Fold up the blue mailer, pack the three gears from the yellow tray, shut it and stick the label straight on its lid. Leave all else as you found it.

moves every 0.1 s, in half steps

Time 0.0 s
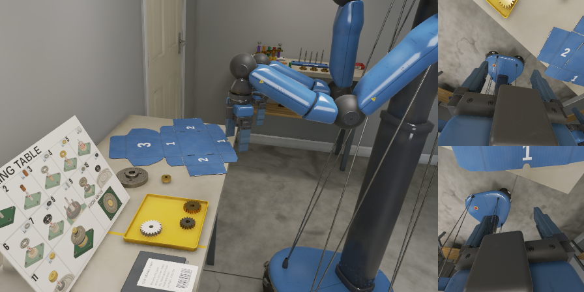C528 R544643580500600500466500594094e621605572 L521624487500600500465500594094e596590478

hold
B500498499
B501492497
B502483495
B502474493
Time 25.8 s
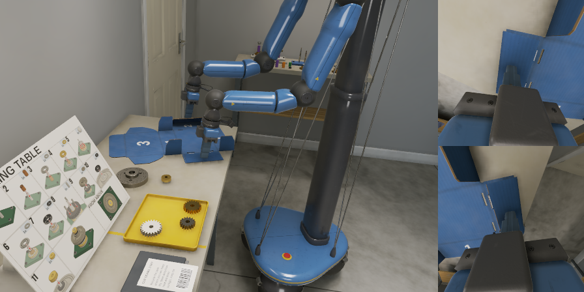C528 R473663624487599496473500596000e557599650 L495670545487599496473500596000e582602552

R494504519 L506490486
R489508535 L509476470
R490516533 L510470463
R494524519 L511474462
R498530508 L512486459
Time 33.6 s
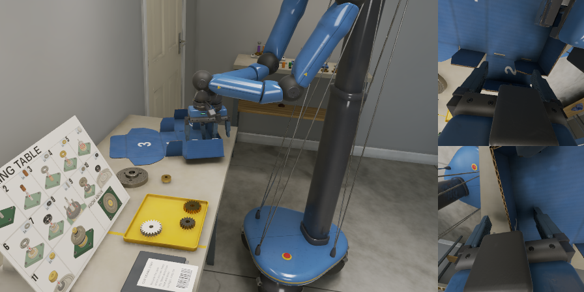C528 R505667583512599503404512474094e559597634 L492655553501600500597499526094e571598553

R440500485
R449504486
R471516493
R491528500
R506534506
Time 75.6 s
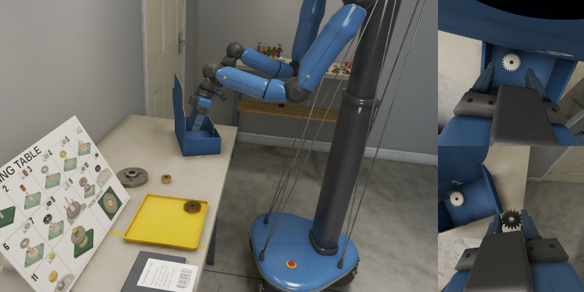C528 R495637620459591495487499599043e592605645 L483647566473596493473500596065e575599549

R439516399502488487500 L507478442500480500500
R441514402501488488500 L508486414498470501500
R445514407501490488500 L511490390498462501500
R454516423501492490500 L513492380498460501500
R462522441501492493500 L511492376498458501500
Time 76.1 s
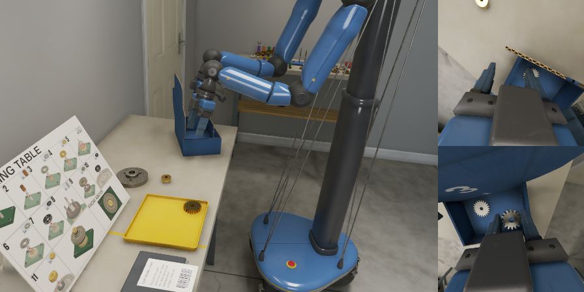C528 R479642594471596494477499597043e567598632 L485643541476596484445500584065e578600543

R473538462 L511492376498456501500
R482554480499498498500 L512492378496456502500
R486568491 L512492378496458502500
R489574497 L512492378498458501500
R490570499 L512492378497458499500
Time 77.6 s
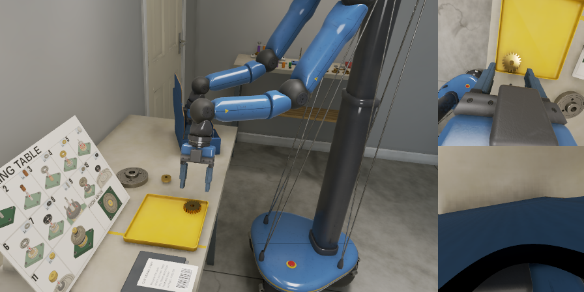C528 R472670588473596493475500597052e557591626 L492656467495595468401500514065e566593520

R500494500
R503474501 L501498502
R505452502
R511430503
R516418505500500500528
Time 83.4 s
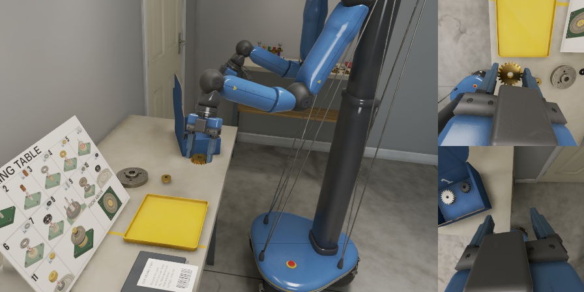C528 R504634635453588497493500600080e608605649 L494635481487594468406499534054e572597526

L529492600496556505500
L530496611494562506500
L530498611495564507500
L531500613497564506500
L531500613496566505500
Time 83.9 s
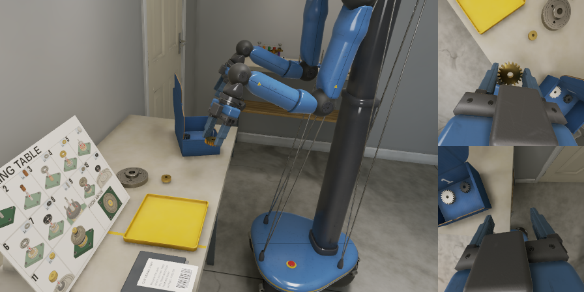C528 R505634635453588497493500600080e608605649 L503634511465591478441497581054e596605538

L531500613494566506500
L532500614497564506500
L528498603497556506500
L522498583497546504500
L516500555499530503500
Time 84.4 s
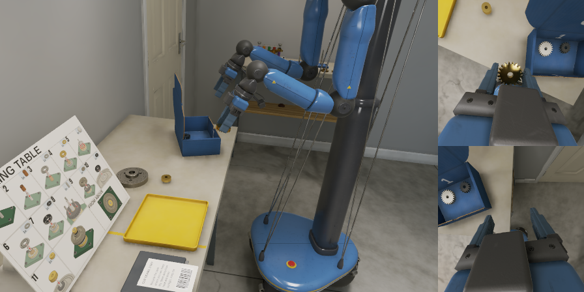C528 R505634635453588497493500600080e608605649 L511634538454589495490500599054e613605540

L505502522501512502500
L499502503500504500500
L499500498
hold
R487494498499486503460 L494500514500494500500
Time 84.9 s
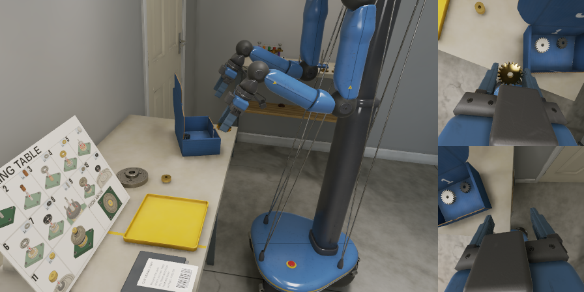C528 R504634634453588496491500600080e608605649 L511634540453588497492500600054e615605540

R465488489498462508460 L485504535501486497500
R442482481496442514460 L474510557502480495500
R430478476495430516500 L464514576504474491500
R426476476493424517500 L458516586503470489500
R429474477494422519467 L457516589504468491500
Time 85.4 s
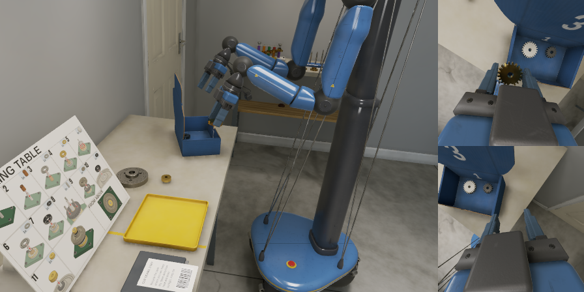C528 R487629629454581462435499576047e593605648 L502638558462592488469499595054e601605542

R431474478494422519500 L460514590504470491500
R433474477493422517500 L463512588504470491500
R433478477495424516500 L468516576503472494500
R430484476498424513500 L474522557503480494500
R431490478502432508500 L479534536503486496500
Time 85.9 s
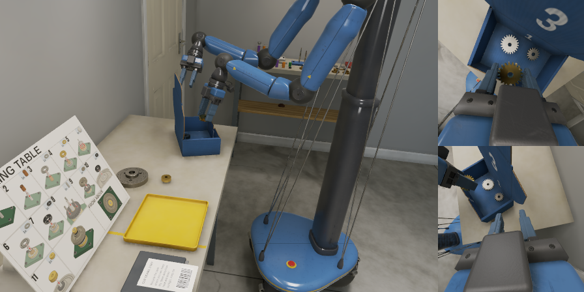C528 R467623622483573434401490513036e560596652 L492644579472594482447500585054e581600553

R439496480505444504500 L484548517504492498500
R461500487504462503500 L488562504
R487500493 L491568496
R502500499503498501500 L495568496500500500500
L498562496
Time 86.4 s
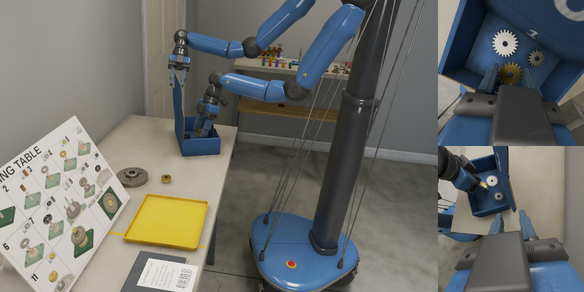C528 R460623620497575434401488490036e542584653 L489662580474595482444500583054e577598555

L498550496
L498534496
L499518498500500500510
L500506500500500500509
hold
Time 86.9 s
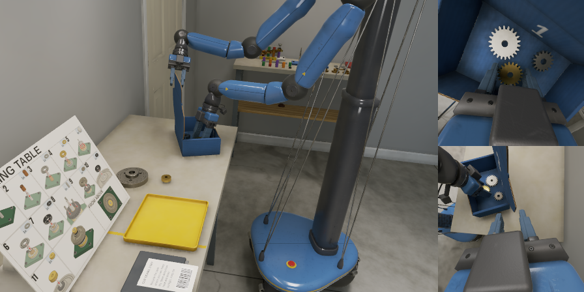C528 R460623620497575434401488490036e542584652 L489669579474595482444500583062e575598556

hold
L502500499
hold
L500488500
L503466501
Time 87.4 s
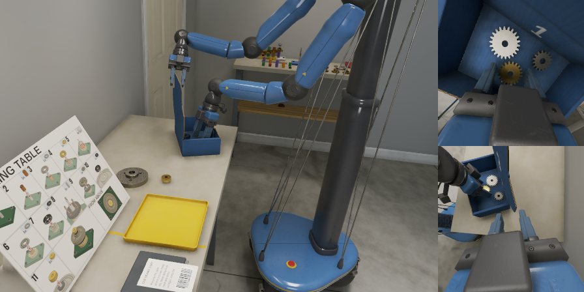C528 R460623620497575434401488491036e542584652 L489667579474595482444500583063e576598556

L506442503
L511424508
L512420505501502502474
L511426499499506503500
L507438487498516505500
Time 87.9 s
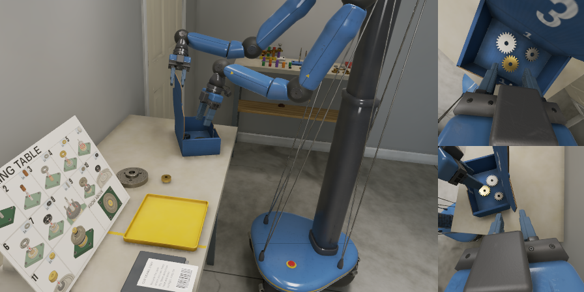C528 R461623620497575434401488491036e542584652 L491647580471594484448499585047e579599554

L502452470498528508500
L499462448498544513500
L497464431499560519500
L496466420500568521500
L495466419498570522500
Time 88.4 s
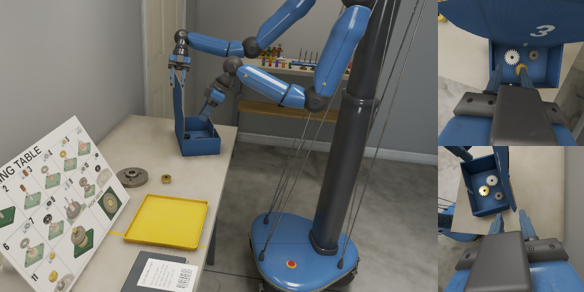C528 R461623620497575434401488491036e542584652 L491636563453588503497495600037e592604545

L496466420496572522500
L499466421496572522500
L500466423496572522500
L500466423498572522500
L498468428498568522500
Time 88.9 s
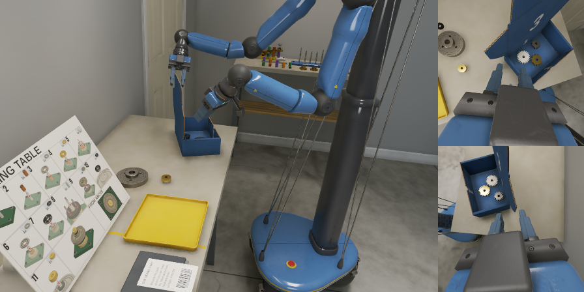C528 R461623620497575434401488491036e542584652 L491627541449577537561503579037e596605538

L495472439498562517500
L483482452498558513500
L469490467495556507500
L458494477495554503500
L453498484494550501500
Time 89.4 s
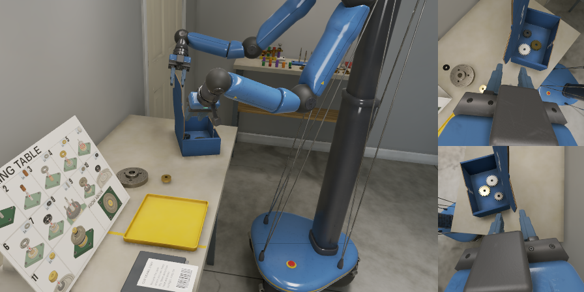C528 R461623620497575434401488491036e542584652 L483623530469575558593511535037e576598527

L464500492496538500500
L485498497
hold
L503498501
hold
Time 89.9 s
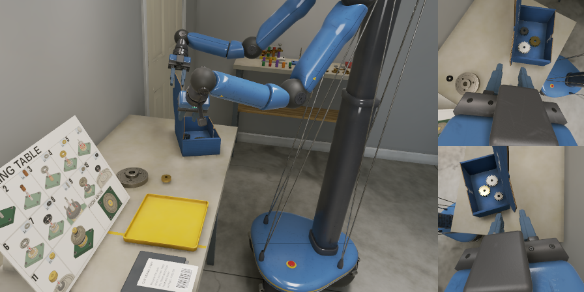C528 R461623620497575434401488491036e542584652 L479623530476576561596512524037e566593523

hold
hold
R497500499 L500502500
L500502500
hold
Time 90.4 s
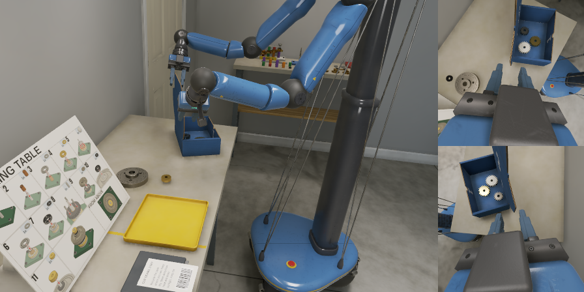C528 R460623620497575434401488491036e542584652 L479623530476576561596512524037e566594523

hold
R495516487500492500500 L495514512500502500500
R489532472501482502500 L488530525500504500500
R489534467503480501500 L487536530498504501500
R493532470503484501500 L488534529
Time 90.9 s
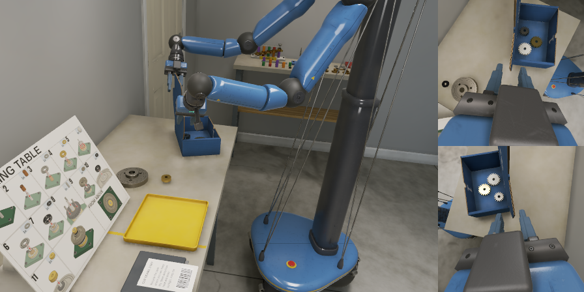C528 R458630614505576435403488479036e536579650 L477630535477576561597512521037e566593525

R506528477503490501500 L501530527500502500500
R519524485500496500464 L511524524500502500464
R514512492 L511512512
R506502499
L500498500
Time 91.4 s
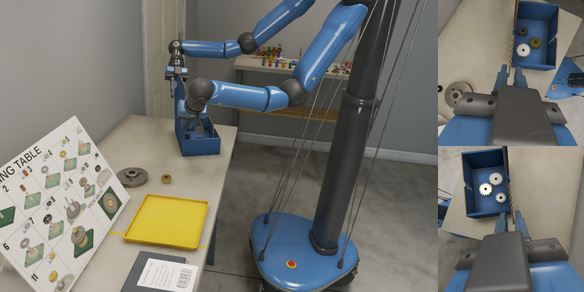C528 R461634611507576435404487476012e536579648 L478634539478576561597512521011e567595527

hold
hold
R500500500500504500500 L501500502500494500500
R509502500498524501500 L509502504504474503500
R519504501495548503500 L518504508505452504500
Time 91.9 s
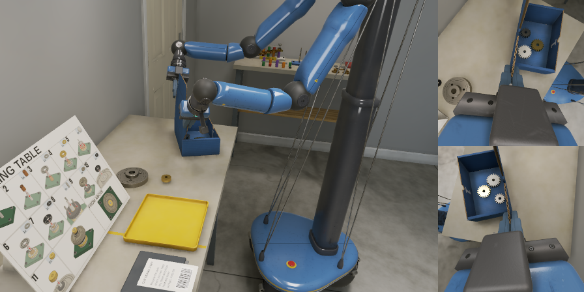C528 R461634612498575434401487488006e540583649 L479634539469575558593512534006e571597528

R530506500492562502500 L525506514507438505500
R534506495489570501500 L528506519510430506500
R531506490488574502500 L526506523510426506500
R529506487487572500500 L519506524510426506500
R525506482487568500500 L513506525510430506500
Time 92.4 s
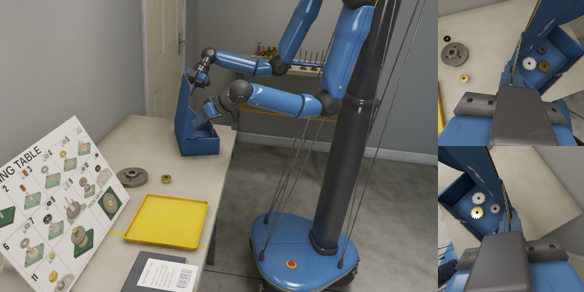C528 R470635611454568443416489554006e573601647 L486635544434568530550511586006e601605539

R522506481487566500500 L511506526510434506500
R519506481488562499500 L507506526510438506500
R514506479488558499500 L504506525510442506500
R514508479489556501500 L502506524510444506500
R511508478488554502500 L499506523510444506500
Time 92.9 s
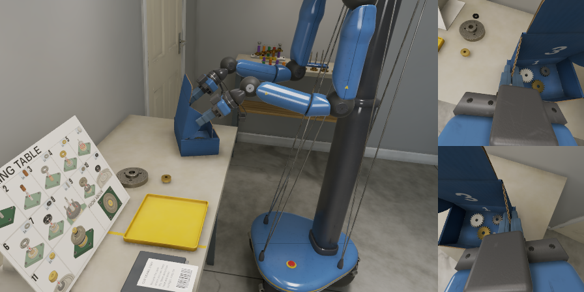C528 R475636606427562471460496592006e593605646 L488636550422563494495503600006e612605540

R511508478488554502500 L496506522510444506500
R512512484486540512500 L502510517505458518500
R516520496487518527500 L511518512498478530500
R519524501489506531500 L517520507495494532500
R517520502492502527500 L516518505494500526500
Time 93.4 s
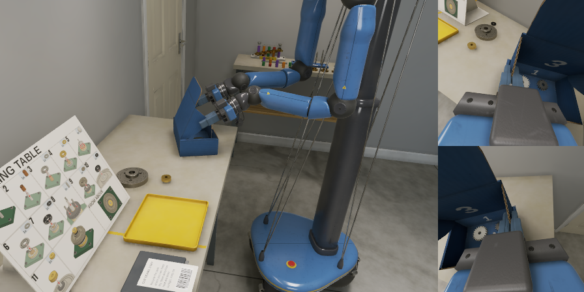C528 R478640604411543484483503599006e601605648 L491640554414544474470497595006e614605538

R513518502494500523500 L512516505494500523500
R510518501496500522500 L509516504493500522500
R510518501495500521500 L508514502494500519500
R507516501495500516500 L505512502495500516500
R507516501498500513500 L505510502497498515500
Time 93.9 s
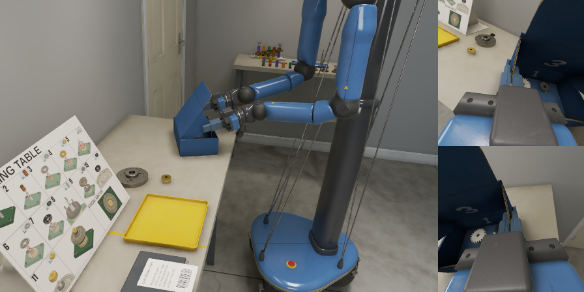C528 R481643605405524482482504598006e605605650 L493644555407525473471496596006e616605536

R506516499498500513500 L505510502497498515500
R506516499498500513500 L505510502496500514500
R505516502497500511500 L505510502496500514500
R504514500497500511514 L503508501497500511500
L501504502498500505500
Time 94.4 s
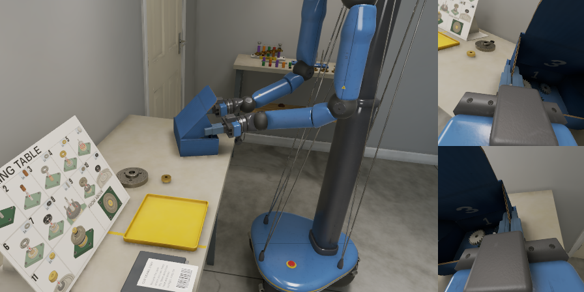C528 R482646605402511481482504598006e604605649 L494647555405512472471495596006e614605537

hold
hold
hold
hold
R510498501
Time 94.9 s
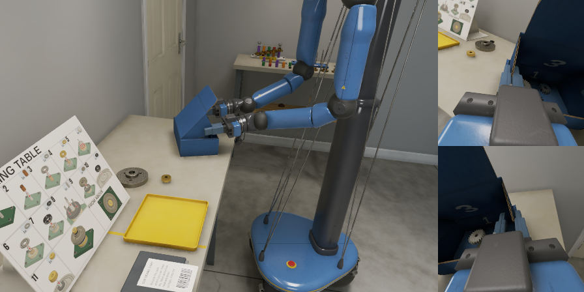C528 R482647604403512481482504598020e603605649 L494646555405513472471495596006e614605537

R535494506
R552492513501500497500
R551494515501500490500
R537496514503500485500
R519498510506500481500
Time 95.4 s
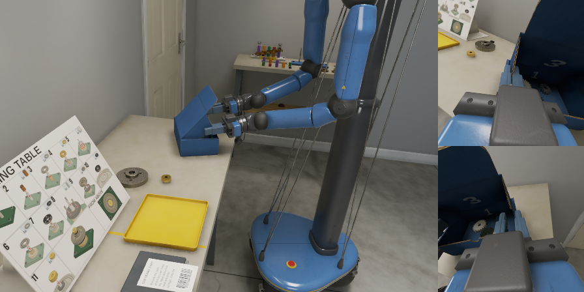C528 R494646608404521482482504598020e614604656 L494646555405513472471495596006e614605537

R506500508505500479500
R503502505505500479500
R502500508507500478500
R503500510507500478500
R504500507507496478500
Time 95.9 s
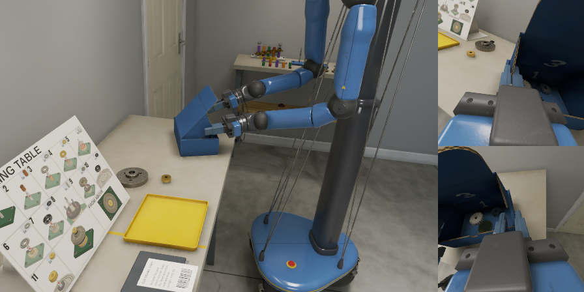C528 R495645610410541483483503598020e616604656 L494646555405513472471495596006e614605537

R500496509509486484500
R498490513510478493500
R494488514510474497500
R494486514509474500536
R495484512509472504500
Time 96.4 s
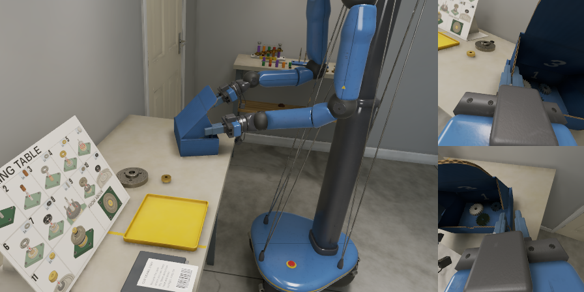C528 R494642614418548469462495592020e618603653 L494646555405513472471495596006e614605537

R494482510507470510500
R492480511507470512500
R492480511507470512500
R492480511507470512500
R488470511508462511500
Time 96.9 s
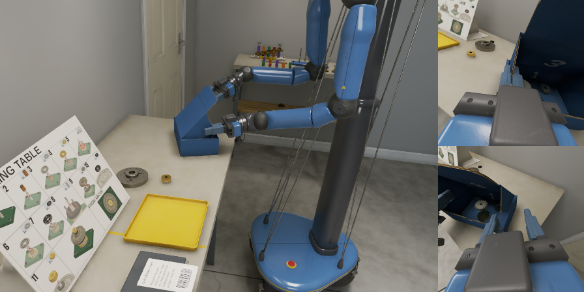C528 R492637617425542448438485577056e616604648 L494646555405513472471495596006e614605537

R482450509516448512500
R476426502523442508500
R472410490529444498500
R471406484532448492513
R473410483531452490500
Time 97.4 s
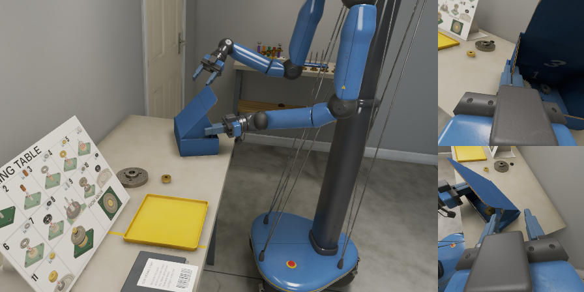C528 R485615616458556429409471531056e590605649 L494646555405513472471495596006e614605537

R479426477527460490500
R489448467521466493500
R499474448517472493500
R507496428515476494500
R513510411516474496500
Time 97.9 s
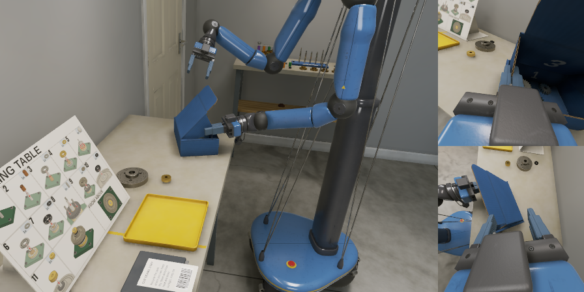C528 R484606602483571432403474498069e567599647 L494646555405513472471495596006e614605537

R518516395518472495500
R519518399516476496500
R515514417512480496500
R508508448508486498500
R503502480
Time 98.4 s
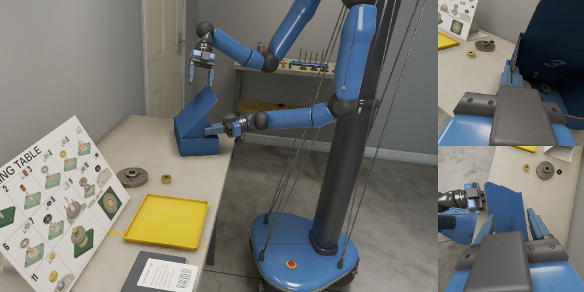C528 R488609580498579439405479476069e560595636 L494646555405513472471495596006e614605537

hold
R501500502
hold
R500512500501500497500
R501534502501500493500
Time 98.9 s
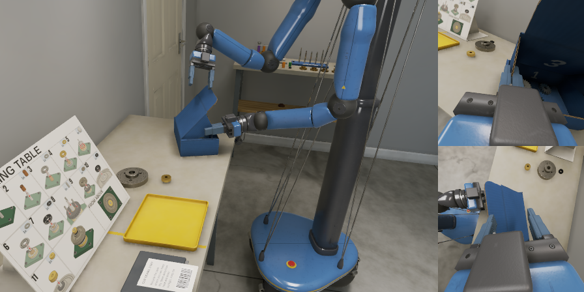C528 R488612580499579439405480476069e560595636 L494646555405513472471495596006e614605537

R504554503501502490500
R509562504504502486500
R512568505505500484500
R509572504504500482500
R499570503506500481500
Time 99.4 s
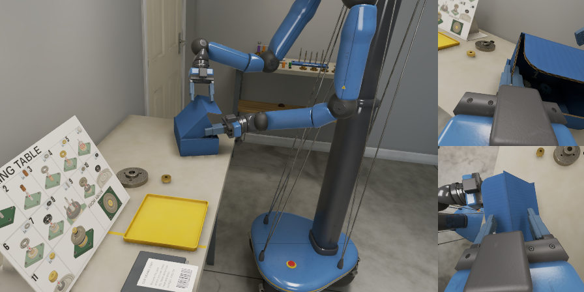C528 R490628581511580442403496477069e560595636 L495647555405512472471495596006e614605537

R490564499506500481500
R486552496507500483500
R484536495506500486500
R487530498503500489500 L500496500501500502512
R496526500503502494497
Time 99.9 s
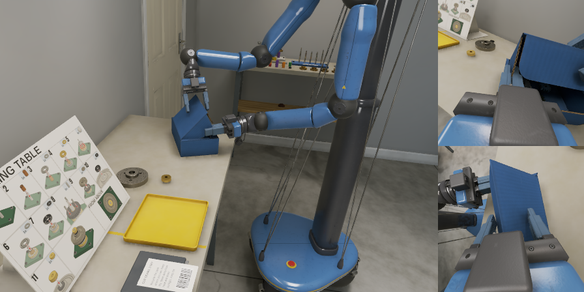C528 R486637580522580444403510476070e550589634 L495647555405513472471495596008e614605537

hold
R503512501503500496507
L508498507
L532500512
R504512498 L536500512
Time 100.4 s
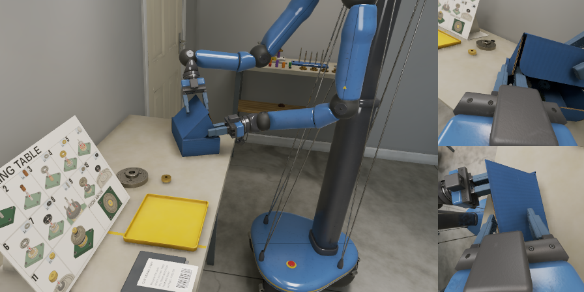C528 R486637580523580445403511476068e550589634 L498647556405512472471495596018e615605536

hold
hold
hold
R497502499500500500500 L497502499
hold
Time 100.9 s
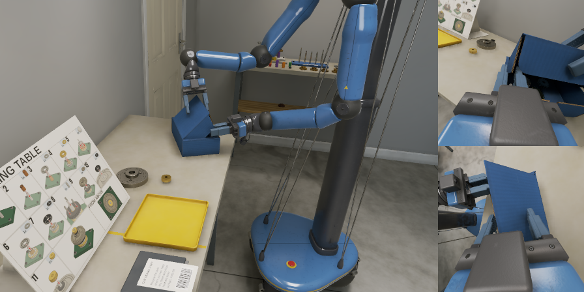C528 R486638580522580445403510476068e550589634 L500647557405512472471495596018e617605535

hold
hold
L500500500
R499502498 L513500502
R501506497502500499500 L543504513
R503508496 L565504520498500501500
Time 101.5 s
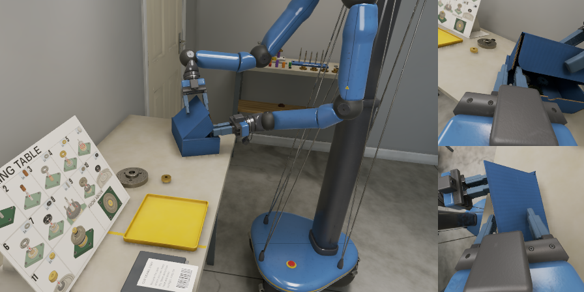C528 R486638580522580445403510476068e550589634 L504647558405513472471495596018e619604533

R503508496501502497500 L565502520
L548502513
L523502506
hold
L497500499
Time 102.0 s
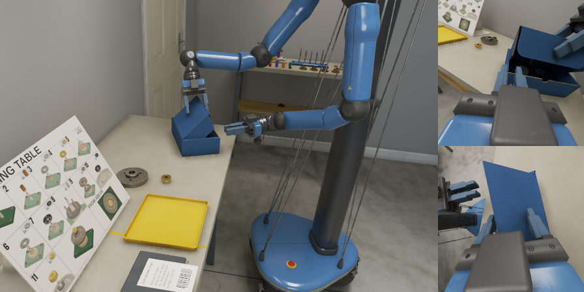C528 R486638580522580445403511477068e550589634 L515647561405512472471495596018e621604527

hold
hold
R506516499497496511500 L503496480504500486500
R511526499494492523500 L509492461508500473500
R512530501493494529500 L514488454508500468500
R512528501491496530500 L514486454508500468500
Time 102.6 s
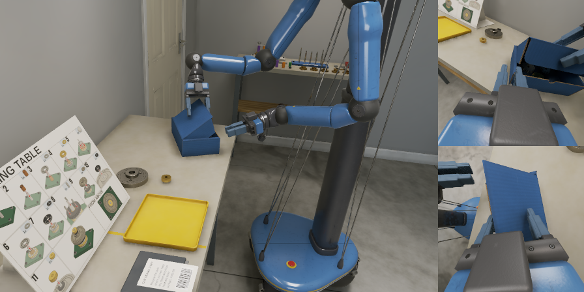C528 R488642580512581442404495473068e558594636 L516646554408529473470496595018e629601524

R510526501492498527500 L513482448511500469500
R510524501493498522505 L511480440510500467540
R510524501496500514500 L503480446508502468540
R510522501498500505514 L496482459506506469540
R511518503503500489500 L491484475504510469540
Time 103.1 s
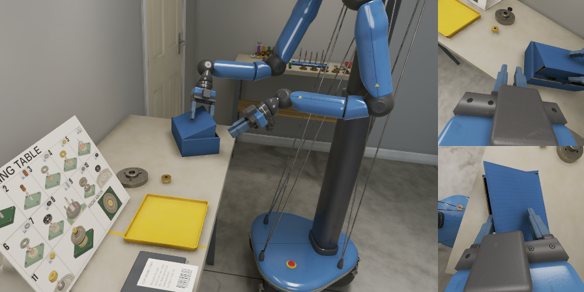C528 R491648581498578438407476473076e569599639 L518641540421557478471497596018e641599530

R511512503507500476513 L487486489504512469540
R511512503508500473500 L482488496504514469540
R514514504508500473500 L479490500504516469533
R515516503509498475500 L480488504504516470500
R511514503508498477500 L482488505503514471500
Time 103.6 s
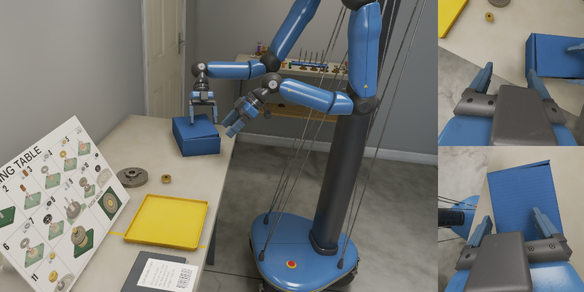C528 R493651582515581443404498472089e561596637 L514637539438578490484499599080e629603539

R508512502505500479500 L484486504503514471500
R505510502505500484500 L486488503504514473500
R505512502505500488500 L490494503502508483500
hold
hold
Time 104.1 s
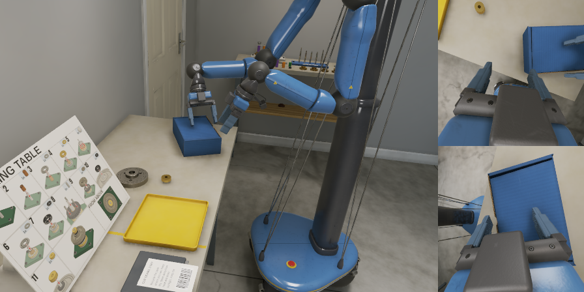C528 R493651582522580445404507472089e556593635 L511634540453588497493500600080e615605540

hold
R510492506503500494491 L504492473492506502460
R513470511503502494500 L509484441485514506460
R504456520501510497500 L515476415479522507460
R503454535500522500500 L521468396473528510500
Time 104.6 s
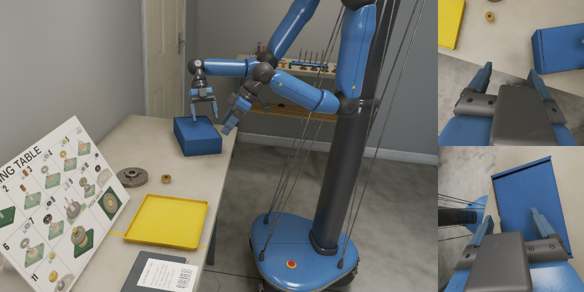C528 R495646585522581445404510475080e559595637 L513631528450586493503510599080e618605541

R502452558499540503500 L524466385470528512500
R500450580500556504500 L524466385470528512471
R498450590500562504500 L523464386469530510500
R496448593500564504500 L522464384467530511500
R495448596500566504500 L520466380467528511500
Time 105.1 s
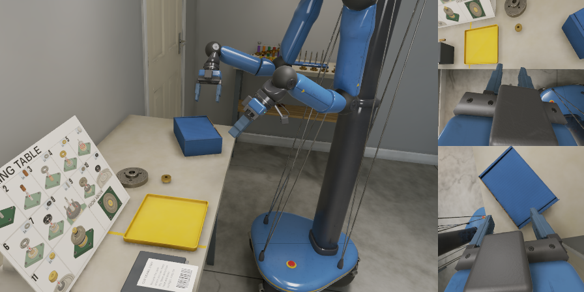C528 R495632606489581442404506526080e578603646 L519622496438577487528538588037e617605546

R495448596500566504500 L521468382469528510500
R497446595502564504500 L522466384470530512500
R498446598502564504500 L522466384470530512500
R498446601501566506500 L522466384469530510500
R498446601501566506500 L523466386469528510500
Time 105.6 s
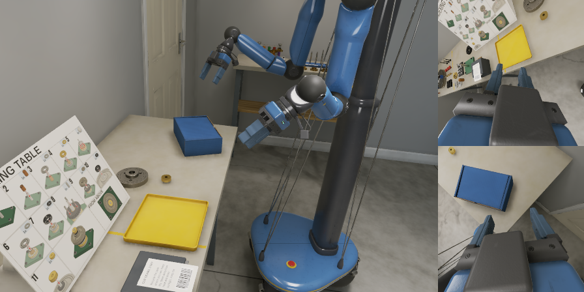C528 R494618633455580461437502577080e592605649 L525612464426565486545564562037e606605536

R500446602501566506500 L521466387469528510500
R501446604501566506500 L521466387469530510500
R502446606502566504500 L524466387469530510500
R502446606502566504500 L524466387469530510500
R502444606503566505500 L523466390471528509500
